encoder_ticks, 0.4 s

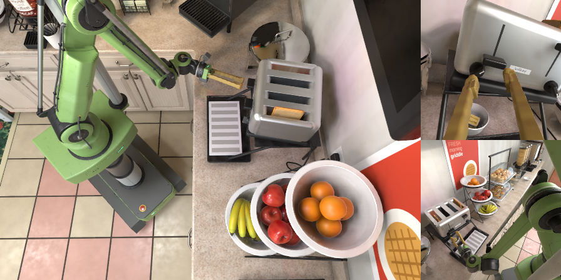R joints -78 31 161 -84 52 57, 384 608 1178, 90 43 -9, 42 -77 49, 40. Torso joints 383. Camera 757 53 2175, -26 26 -93, 71 70 0
1161,2399,3876,1090,2645,2694,40,383

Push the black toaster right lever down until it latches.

1144,2328,3761,1121,2829,2580,40,383
